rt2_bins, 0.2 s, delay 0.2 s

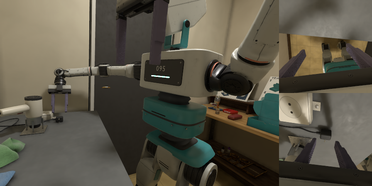R 424 -570 72, 11 46 -88, -97 24 1, 58. L 358 102 380, 0 0 -100, 0 -100 0, 128. Base. Camera 562 374 351, -63 -76 -16, -77 63 7

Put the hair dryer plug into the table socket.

0 128 128 118 128 128 128 145 128 128 128 128 128 128 0 128 128 128
